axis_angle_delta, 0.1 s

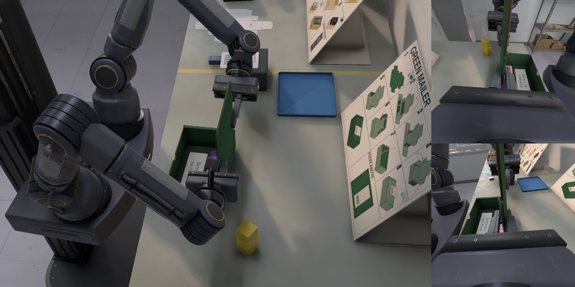R 445 -105 146, -8 94 -34, 100 9 0, 13. L 441 31 146, 1 -94 -34, -100 0 0, 8. Base. Camera 656 -811 1039, -19 64 -74, 97 22 -6

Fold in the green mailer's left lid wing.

right position: 0.1 0.0 0.0; rotation: 0.01 0.03 -1.00 1.0; gripper: 2.3
left position: 0.0 -0.1 -0.1; rotation: 0.94 0.16 -0.32 0.1; gripper: 0.6
base: 0.0 0.0 0.0
